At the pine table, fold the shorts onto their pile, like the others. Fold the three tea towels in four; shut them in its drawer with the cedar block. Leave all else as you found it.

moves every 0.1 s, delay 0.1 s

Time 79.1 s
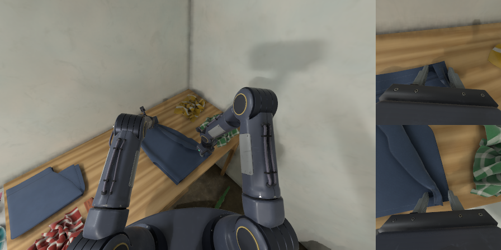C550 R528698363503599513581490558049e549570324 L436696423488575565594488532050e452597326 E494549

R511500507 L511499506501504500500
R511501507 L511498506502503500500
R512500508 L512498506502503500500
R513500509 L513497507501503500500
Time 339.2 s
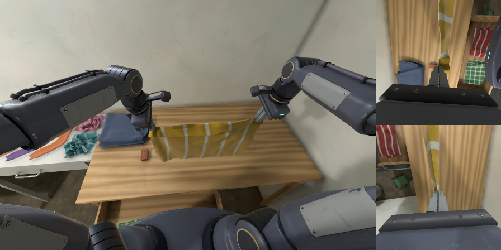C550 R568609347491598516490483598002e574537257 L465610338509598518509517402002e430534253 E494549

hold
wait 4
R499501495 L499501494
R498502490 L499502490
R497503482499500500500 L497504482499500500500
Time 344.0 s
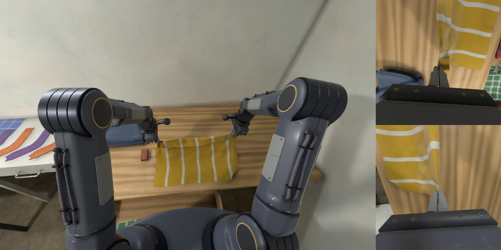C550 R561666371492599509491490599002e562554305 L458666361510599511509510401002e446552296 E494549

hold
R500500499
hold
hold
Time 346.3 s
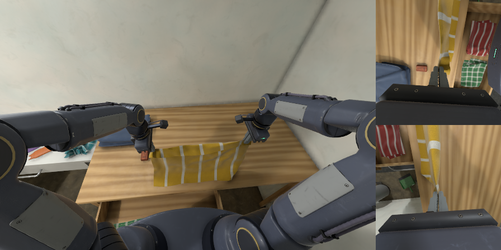C550 R564637339493600506490493599002e572537263 L461637329510599507509506401002e433535258 E494549

R502476473 L502477472
R502478471498500500500 L502478471498500500500
R502483469 L503483469
R503486467 L504486468498500500500
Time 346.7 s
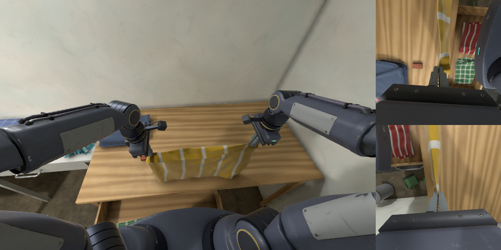C550 R565627328493600504490495599002e577538249 L461627319510599506509505401002e424535247 E494549

R503492469498500500500 L503492468
R502496473 L502496472498500500500
R502499475 L503499474
R502499475499500500500 L503499475498500500500
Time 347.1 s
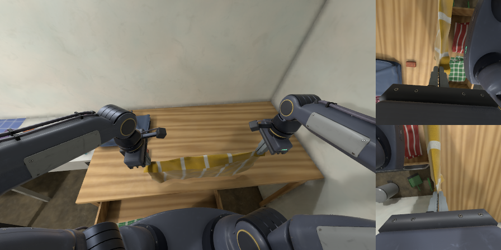C550 R566624317493600502490497599002e580541237 L463624307510599504510503400002e416538240 E494549

R502499474498500500500e506505491 L503499474
R502499475e506504493 L502500475
R501505482498500500500e501500501 L502505481498500500500
R501511489 L501511488
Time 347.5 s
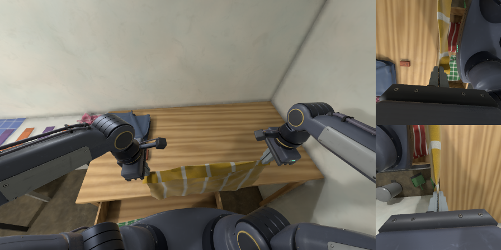C550 R567623309493600501490498600002e583544230 L463624299510599503510502400002e411540236 E494549

R500517495 L501516495
R500518497 L500518498500500499500
R500519498 L500519498
R500519499 L500519498
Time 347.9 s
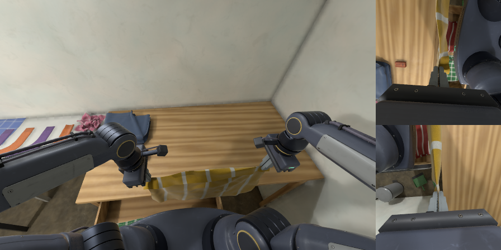C550 R567629306493600499490500600002e582544230 L464629296510599501509500400002e413539237 E494549

R499517503 L500517502
R499516507 L499516507
R499513512 L498513513
R498510516 L498510516
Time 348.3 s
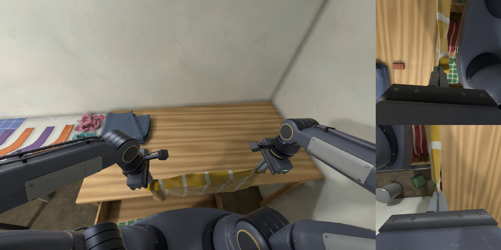C550 R567637308493600499490500600002e580541239 L464637298511599501510500400002e419537242 E494549

R498508518 L498508518e529492525
R497508518 L498508518
R497509521 L498509521
R497511524 L497511523
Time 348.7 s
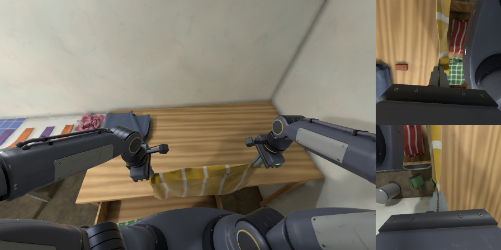C550 R566641316493600499490500600002e576538251 L463641306511599501509500400002e428535249 E494549

R497511526 L497512526
R497511526 L497511526
R497511526 L497511526
R496511525 L497511525
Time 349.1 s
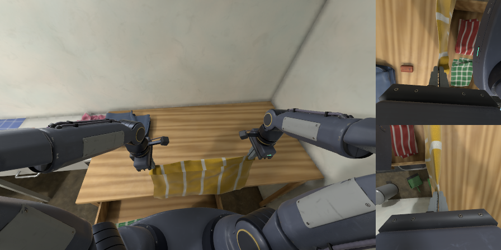C550 R565645328493600499490500600002e571537266 L462645317511599501510500400002e436535260 E494549

R496511525 L497512525501500500500
R497512525501500500500 L497512525
R497513526502500500500 L497513525502500500500
R497513525 L497513525
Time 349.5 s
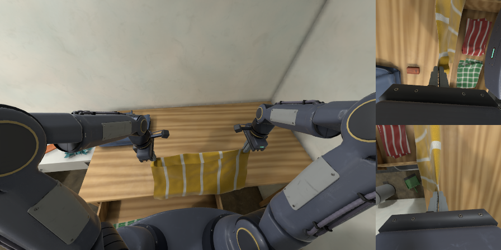C550 R564650339493600500490499600002e567539278 L461650329510599501509500400002e440538271 E494549

R497513525503500500500 L498513525503500500500
R497514525 L497514526
R497514525502501500500 L497514525503500501500e512516532
R497513525502500500500 L497514525e511517532
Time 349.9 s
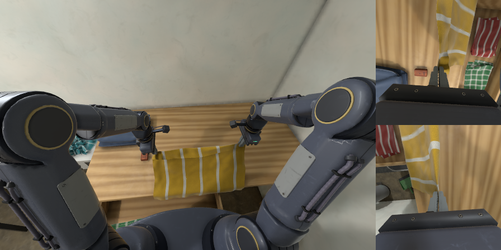C550 R563655348492600502490497599002e565542286 L460655338510599504509503400002e442541278 E494549

R497513525503500500500 L497513525503500500500e508518531
R497513525503500500500 L497513525503500500500
R497513525503500500500 L497513525503500500500
R497513525503500500500 L497513526503500500500
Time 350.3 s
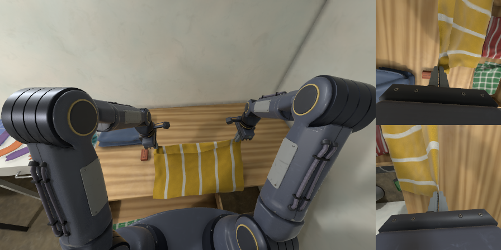C550 R562661360492600506490494599002e563548298 L459661350510599507509507401002e446547289 E494549

R497512523503500500500 L497512524503499500500
R497510520e492519526 L498510520
R498507514502500500500e493516521 L498507513502500500500
R499504507e495512516 L498504507
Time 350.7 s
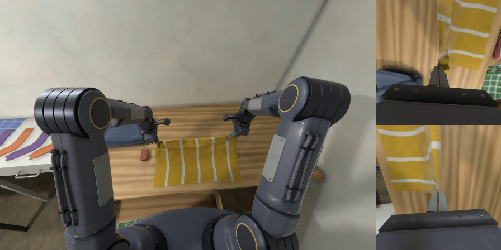C550 R561666370492599508490491599002e561553305 L458666360510599510510509401002e446552296 E494549

R500501502 L499502502
hold
hold
hold
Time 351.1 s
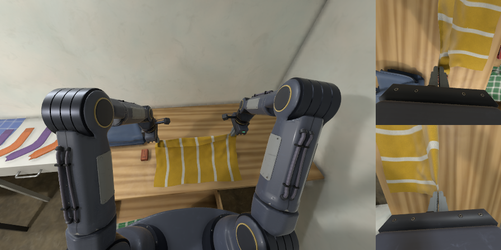C550 R561666371492599509490490599002e561554305 L458667361510599511509510401002e446552296 E494549

hold
hold
hold
L499500499
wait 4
R500500495 L500500495
R501501491499501500500 L500501492499500500500
R502501485497501500500 L501501486497500500500
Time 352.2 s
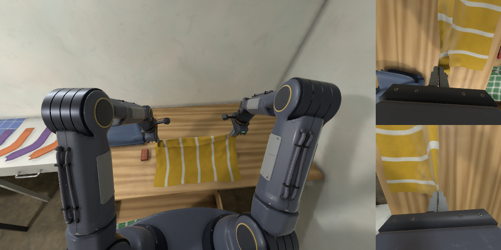C550 R561666370492599509490490599002e561553305 L458667361510599511509510401002e446552296 E494549

R502502480495500500500 L501502481495500500500
R502504474493500499500 L501504476493500500500
R502507472492500499500 L501507474492500499500
R502511472492500499500 L502512474492500499500
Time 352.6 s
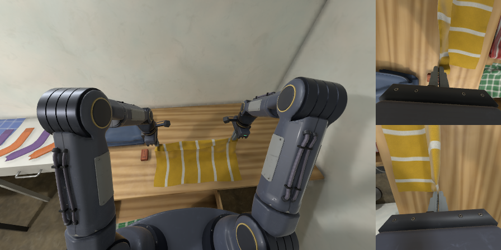C550 R561668362493600502491498600002e561552304 L458668353510599503509502400002e446551295 E494549

R503515473492500499500 L502516476492500499500
R503519475492500499500 L502519478492500499500
R502520477492500499500 L502520479492500499500
R502519478493500499500 L502519480493500499500
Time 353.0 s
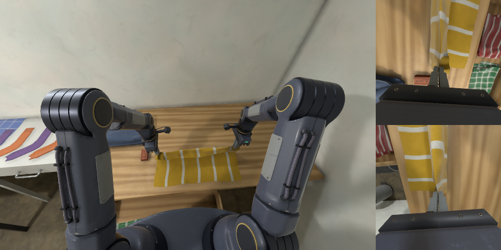C550 R562674352494599490491509599002e561554306 L459674344511599492509491401002e446554299 E494549

R502517479493500499500 L501517480493500499500
R502516480494500499500 L501516481494500500500
R501516481494500499500e493516517 L501516483494500500500e505517516
R501516481494500499500e494516517 L501516484494500499500e505517516
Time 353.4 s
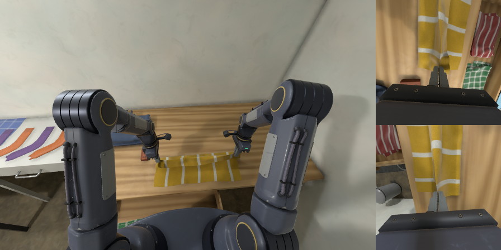C550 R563680345495598482491517598002e561557309 L459680338512598484509482402002e446557301 E494549

R501515482494500500500e496517517 L501516484494500499500e503518516
R502514482495500500500 L501515484495500499500
R502514482495500499500 L501514485496500500500
R502512483496500499500 L501512486496500500500
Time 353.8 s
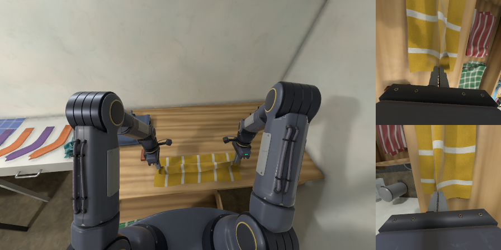C550 R564687337495596473491526596002e560561313 L460687331513596475509474404002e447561306 E494549

R501511485 L501510487497500500500
R501508488498500500500 L501508489498500500500
R500507489 L501508490
R500505492 L500506493499500500500
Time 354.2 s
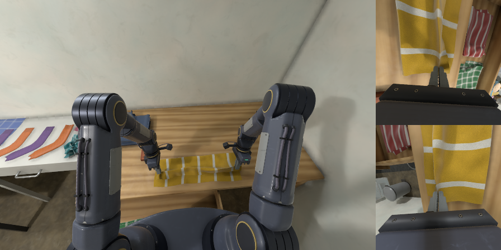C550 R564691332496595470491530595002e561563315 L461691326513595471509470405002e447564308 E494549

R500504494499500500500 L500504495
R501502496
hold
hold
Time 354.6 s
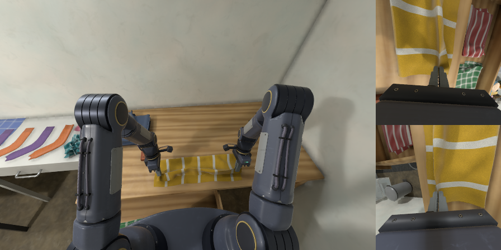C550 R565692330496595469491531595002e561564315 L461692325513595471509469405002e447564308 E494549

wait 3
L499500499
hold
hold
L499501499
hold
hold
R499502499502500500500 L499503499501500500500
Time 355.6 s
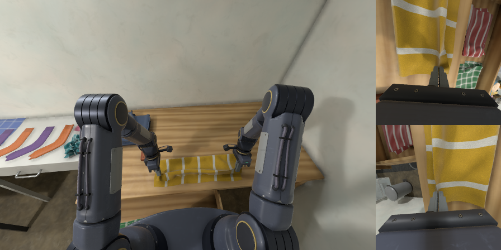C550 R565692330496595469491531595002e561564315 L460692325513595471509469405002e447564308 E494549

R499505500503500500500 L499505499503500500500
R500509500506500500500 L499509498505500500500
R500511500508500501500 L499511499508500500500
R499511501511500501500 L499511500511500501500
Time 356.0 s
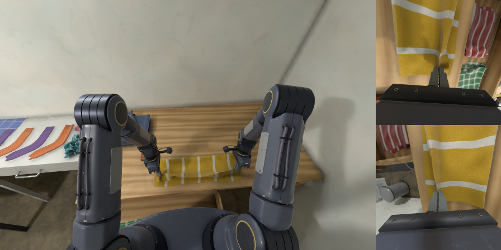C550 R565695331495597476491524597002e562564315 L460695325513596477509476403002e447565308 E494549

R499509502512500501500 L499509500512500501500
R500506501511500501500 L499507500511500501500
R500504500509500501500 L499505500510500501500
R500502500506500501500 L500503500
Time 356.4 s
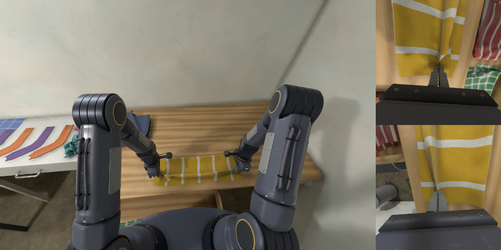C550 R564698332494599491491509599002e566563314 L460698326511599492509491401002e446564308 E494549

hold
hold
hold
hold
R500502499501500500500 L500502499502500500500
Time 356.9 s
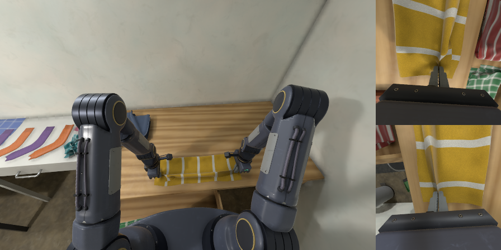C550 R564698332493599493491507599002e567563313 L460698326511599494509493401002e447563308 E494549

R500504499502500500500 L499504499503500500500
R499505498504500500500 L499506499504500501500
R499505497506500500514 L500506498505500501515
R500504496505500500507 L500505497505500501508
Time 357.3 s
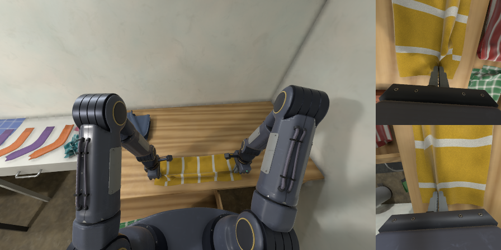C550 R564700332493600497490502600002e569564313 L460699326510599499509498400002e447564308 E494549

R501502495502500500513 L500503496503500500513
R501501495 L500503495
R500501495500500500505 L500503494500500500515
R500501495 L500501494
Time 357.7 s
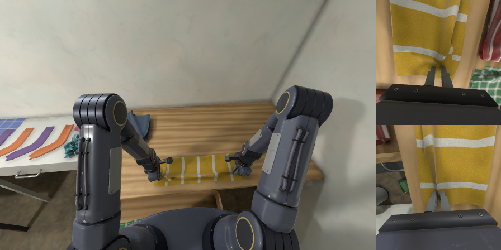C550 R564700330493600499490500600017e570564313 L460700325510599502509501400020e447564308 E494549

R500501494500500500508 L500502494500499500506
R500501494 L500502494
R500501494500500500506 L500502494499500500505
R501501495 L500502494
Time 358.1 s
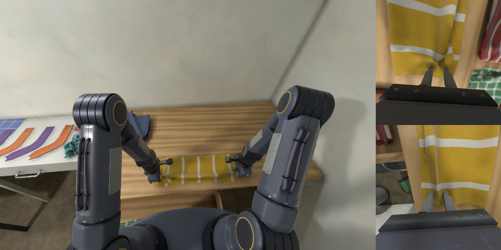C550 R565700329493600499490500600030e570564312 L460700323510599501510500400030e447564308 E494549

R501501495500500500508 L500502494500500500509
R500501495 L500502494
R500501495500500500505 L501501494500500500505
R500496494 L501496494
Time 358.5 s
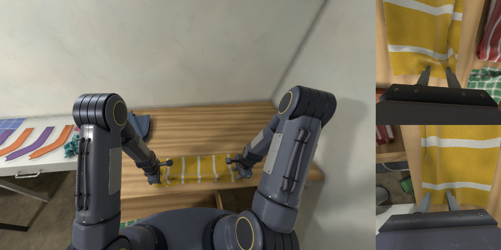C550 R565700327493600499490500600043e571563312 L460700322510599501510500400043e447563308 E494549

R500490495 L500491494
R500485496 L499486496
R500484498 L499485497
R499487498 L500487498
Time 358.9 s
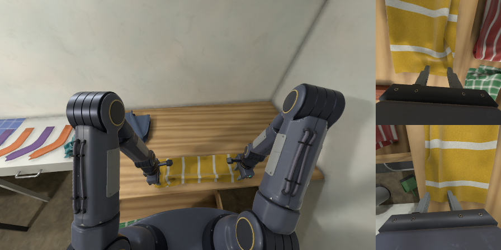C550 R565695326493600499490500600043e571560309 L460695320510599501510500400044e447560305 E494549

R500491499 L500491499
hold
R500499499 L500499499
hold
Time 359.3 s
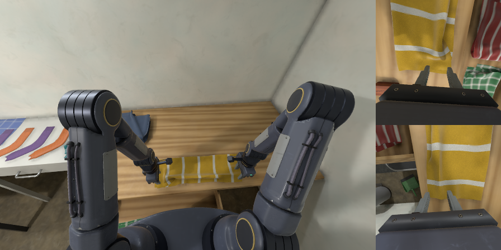C550 R565692326493600499490500600043e570557306 L460692320510599501510500400044e447557301 E494549

hold
R499500499501502500503 L500500500500502499500
R498498499501504500500 L502498501500504499503
R497496499500508501500 L503496504500508500500
R496494499500512501500 L506495505500512500504
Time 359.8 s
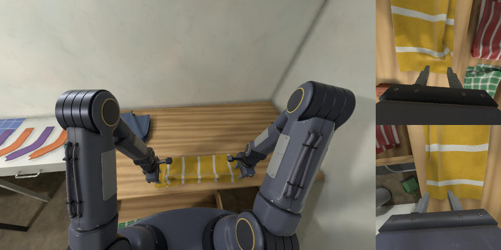C550 R564691326492600500496500600046e570556305 L461691321511599500504500400044e447556301 E494549

R494493499501515502500 L507493508500515500500
R492493499501517502500 L508493509500517500504
R491493499501518502500 L509493509500518500500e503504504
R490493499500518502503 L511493509500518499500e502505505
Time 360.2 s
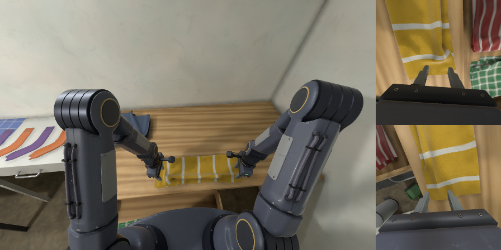C550 R561688326490599503520499598046e569553302 L465688325510599498481500402048e448555300 E494549

R490494499500518502500 L511494509500518499500
R490495499501518502504 L511495509500518499500
R489496499501518502500 L511496510500518500503
R489497498501518502506 L511497510500518500500
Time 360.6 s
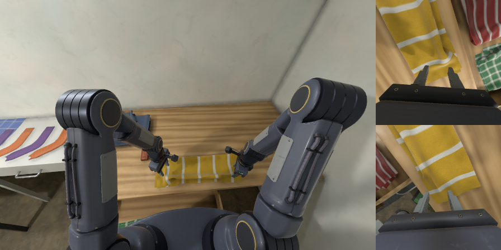C550 R557685327489599507544499590050e566551300 L469685330510599495456500410051e448555300 E494549

R489498498500518502500 L512498509500518500500
R488498499501518502500 L512499510500518499500
R488499499501518501500 L512499510500518499500
R488500499501518501500 L512500511500518499503
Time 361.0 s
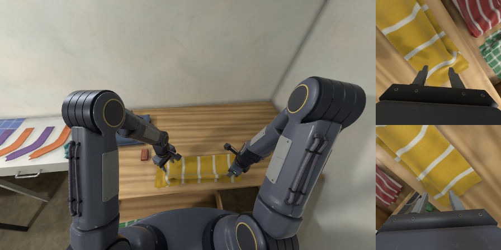C550 R553684327489599511566499576052e563550300 L474684334509599492435500424051e449558302 E494549

R488502499501518501500 L513501511500518500500
R488503498502517501504 L512502511500517500500
R487503498502518501500 L513502512499518500500
R487503498502518501505 L512503512499518499503
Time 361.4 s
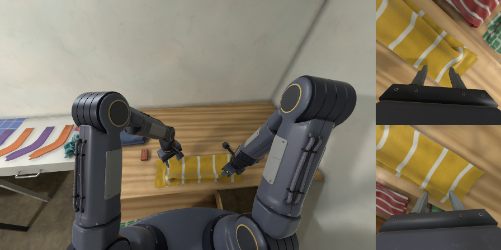C550 R548685327490598515581499559052e561550301 L479685339507599489419500441054e450560305 E494549

R485504498502518501500 L513504513499518499500
R484504498503517501500 L514504512500518499500e508520515
R483505498503518501500e491509513 L516505511500518500500
R483506498502518502503e491510514 L518505509500518500503
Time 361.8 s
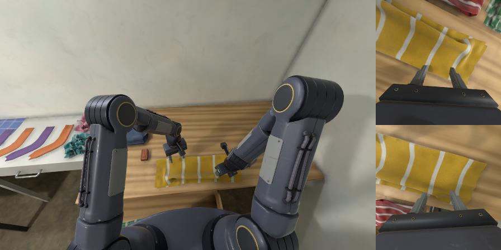C550 R542686326494598520593499536057e558551303 L485686344505599486407500464057e452566309 E494549

R481506498502518502500e486511516 L519505507499517499500
R478506497502516501500e480511516 L521505505499516499500
R473508496501512500500 L526507503500512500500
R469509495501506500500 L530508502500506500500
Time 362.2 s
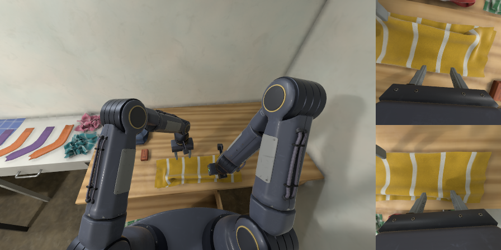C550 R532688326498597524599500511060e553555308 L495689348501599484401500489060e459573313 E494549

R467509496 L532508502
R466510496 L533508502
R470510496 L529508502501500500500
R473509496 L526507501
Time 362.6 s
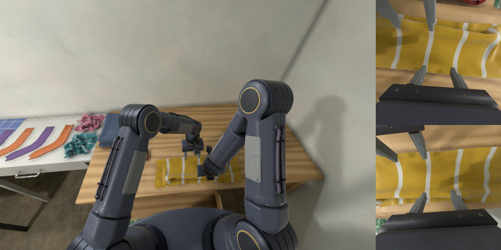C550 R519691325498597524600500509060e540559312 L508692349501599484400500490060e468579314 E494549

R481506497 L518505500
R488504497 L512503499
R495503497 L505502499
hold
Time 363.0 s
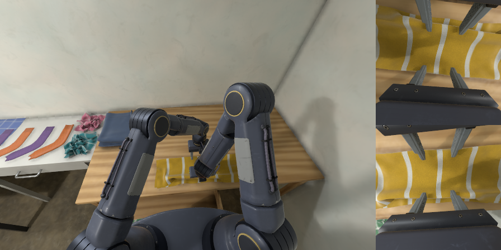C550 R513693325498597525600500510060e534560313 L514693349501599484400500490060e471582315 E494549

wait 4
R501502498
hold
hold
hold
R500505499 L500503499
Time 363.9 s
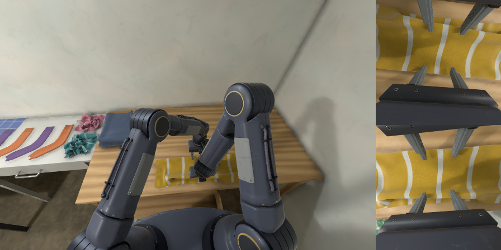C550 R513693325498597525600500510060e535560313 L514693349501599484400500490060e471582315 E494549

R500508500 L501506499
R500512500 L501511500
R500514500 L501513500
R500512500 L500512499
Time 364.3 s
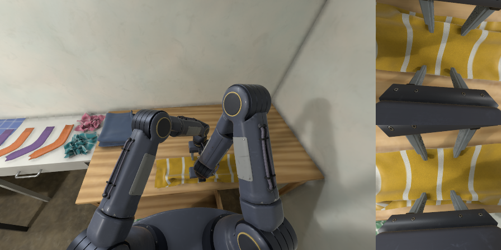C550 R513697326498597524600500510060e535564317 L514697350501599484400500490060e472585316 E494549

R500509499 L500508498
R500507497 L500506499
R501506497 L500505499
R501506498 L499505499
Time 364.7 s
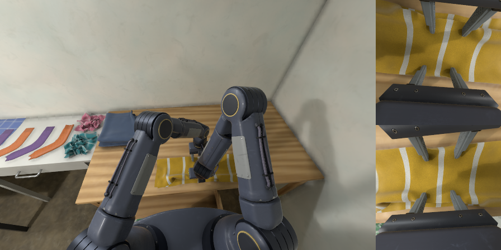C550 R513699326498597525600500510060e535567319 L514699350501599484400500490060e473587316 E494549

R501505499 L499504498
hold
R501505499
hold
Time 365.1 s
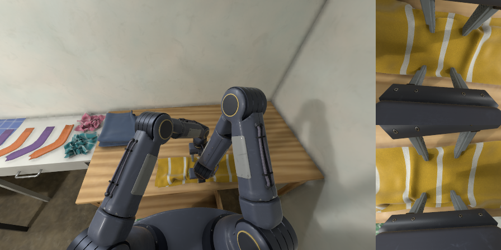C550 R513699326497597524600500510060e535567320 L514700350501599485400500490060e473587317 E494549

hold
R501505499500500500490 L499502498500500500490
R501505499500500500490 L499503498500500500490
R501505499500501500490 L499503498500500500490
Re498506504
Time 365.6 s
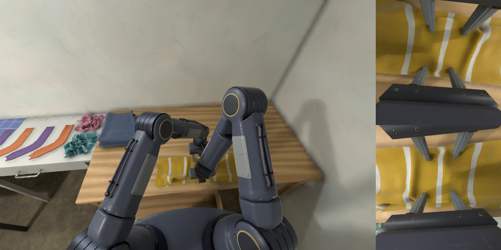C550 R513699326497597524600500510058e536567320 L514700350501599485400500490051e473587317 E494549

hold
hold
R501505498500500499493 L500502498500500499493
hold
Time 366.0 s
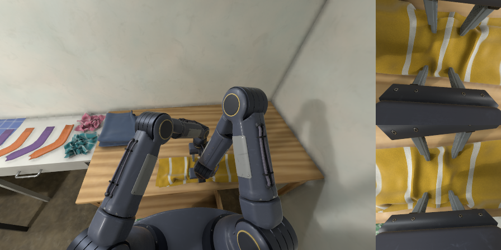C550 R513699326497597524600500509045e536568320 L514700350501599485400500490045e473587317 E494549

hold
hold
R501505498500500500490 L500503498500500500492
R501505498500500500490
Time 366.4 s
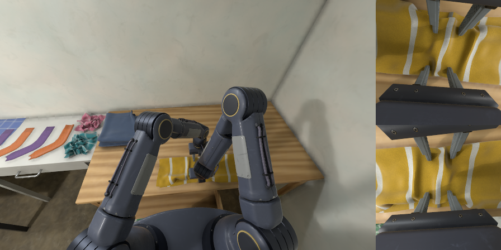C550 R513699326498597525600500510038e536567320 L514700350501599485400500490038e473587317 E494549

hold
hold
R501505498499500499493 L500502498500500500492
hold
